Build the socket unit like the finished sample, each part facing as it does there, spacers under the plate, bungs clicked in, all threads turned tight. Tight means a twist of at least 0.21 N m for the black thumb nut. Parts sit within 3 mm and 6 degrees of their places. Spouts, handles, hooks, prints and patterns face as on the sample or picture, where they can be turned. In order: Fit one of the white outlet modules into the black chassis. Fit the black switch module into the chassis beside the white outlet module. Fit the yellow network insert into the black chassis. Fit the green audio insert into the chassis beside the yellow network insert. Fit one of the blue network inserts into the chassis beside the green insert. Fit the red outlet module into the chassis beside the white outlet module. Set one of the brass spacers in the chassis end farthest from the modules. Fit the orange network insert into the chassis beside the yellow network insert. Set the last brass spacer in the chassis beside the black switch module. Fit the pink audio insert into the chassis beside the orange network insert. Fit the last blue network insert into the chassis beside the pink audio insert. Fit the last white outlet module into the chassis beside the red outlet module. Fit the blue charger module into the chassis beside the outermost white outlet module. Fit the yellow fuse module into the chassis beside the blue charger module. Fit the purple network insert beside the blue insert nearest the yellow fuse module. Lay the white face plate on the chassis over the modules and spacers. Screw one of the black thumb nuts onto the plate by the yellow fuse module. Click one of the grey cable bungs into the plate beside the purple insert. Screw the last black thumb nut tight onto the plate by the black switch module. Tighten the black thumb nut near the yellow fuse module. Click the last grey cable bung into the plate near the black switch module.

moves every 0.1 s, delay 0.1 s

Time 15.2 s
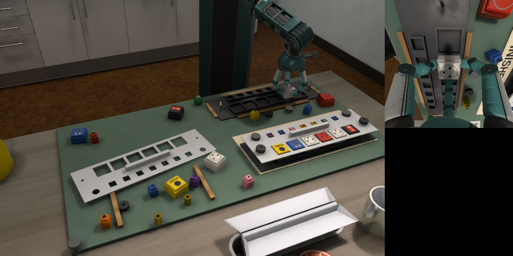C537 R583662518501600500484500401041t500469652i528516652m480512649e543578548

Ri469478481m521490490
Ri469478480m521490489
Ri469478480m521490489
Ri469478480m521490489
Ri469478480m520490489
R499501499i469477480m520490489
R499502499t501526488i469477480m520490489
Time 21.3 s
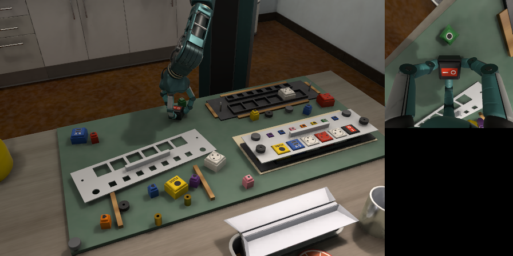C537 R484666491500600500570500429041t500470652i529517652m481511650e510573533

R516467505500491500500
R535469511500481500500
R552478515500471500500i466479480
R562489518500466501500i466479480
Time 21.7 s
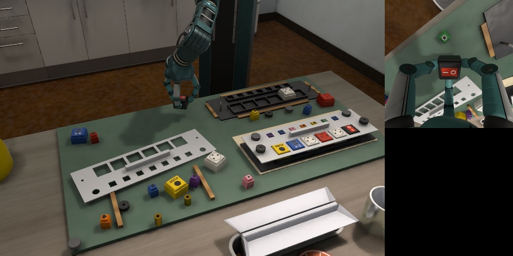C537 R490655493500600500579500439041t500470652i529517652m481511650e515580545

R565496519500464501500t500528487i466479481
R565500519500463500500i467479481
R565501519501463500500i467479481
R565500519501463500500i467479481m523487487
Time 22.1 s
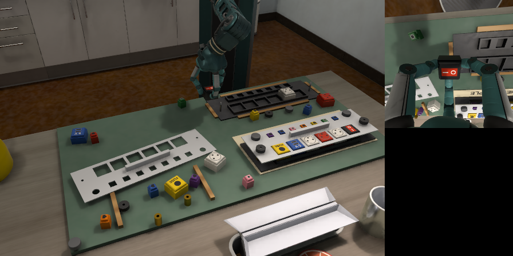C537 R516652500498600500599502484041t500470652i529517652m481511650e523584562

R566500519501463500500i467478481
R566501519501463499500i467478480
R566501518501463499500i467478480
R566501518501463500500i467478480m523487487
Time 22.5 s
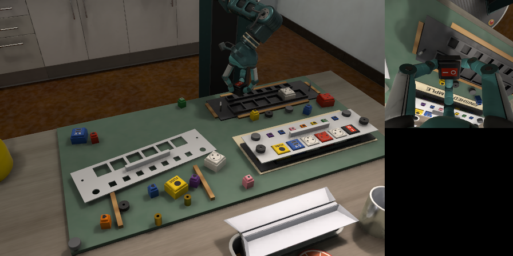C537 R543652508497600500594503535041t500470652i529517652m481511650e525585569

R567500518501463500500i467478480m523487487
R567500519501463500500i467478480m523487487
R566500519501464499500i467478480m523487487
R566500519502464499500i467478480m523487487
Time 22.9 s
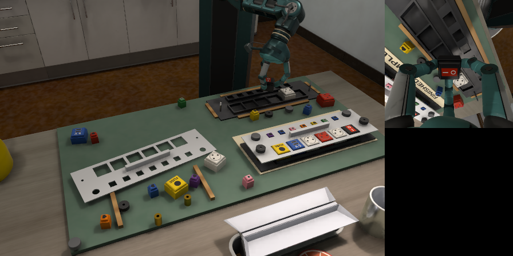C537 R569652515496600499564503577041t500470652i529517652m481511650e531585568

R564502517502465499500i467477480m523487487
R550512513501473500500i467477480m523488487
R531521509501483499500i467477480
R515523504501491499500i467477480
